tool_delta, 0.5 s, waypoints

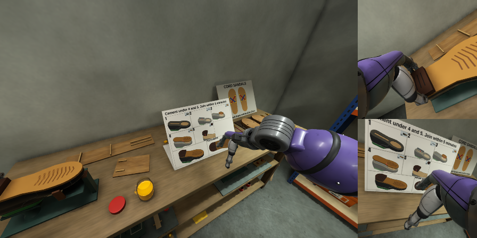R 181 371 338, -21 98 0, 3 0 100, 90, tips 15 -7 125, 23 96 127, 6 101 126, -10 40 66. L -558 359 184, 0 100 0, 46 0 -89, 66, tips 15 -6 124, 24 -87 125, 6 -87 125, -10 -43 56. Base. Camera 533, 0 52 85, 100 0 0

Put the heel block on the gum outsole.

R500500500500500500501t500500500i501504499m500500500r500500500 L500500498500500500506t500503500i500496500m500497500r500500500 B500500500
